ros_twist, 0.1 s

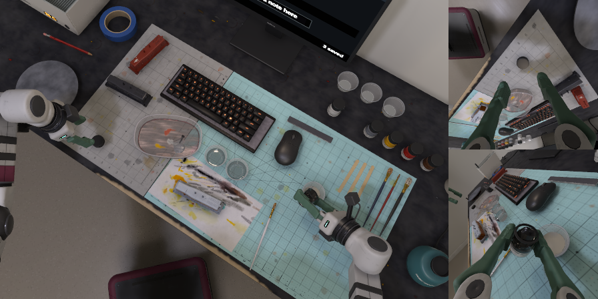R 285 -493 70, 79 40 -47, -2 -74 -67, 29. L 560 32 112, 5 -22 -97, 97 23 0, 52. Camera 176 -234 1015, 28 -8 -96, -21 -98 2

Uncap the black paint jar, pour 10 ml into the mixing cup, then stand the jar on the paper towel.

right_twist: {linear: {x: 0.000, y: 0.000, z: 0.000}, angular: {x: 0.00, y: 0.00, z: 0.00}}
right_gripper: {position: 0.000}
left_twist: {linear: {x: 0.000, y: 0.000, z: 0.000}, angular: {x: 0.00, y: 0.00, z: 0.00}}
left_gripper: {position: 0.052}
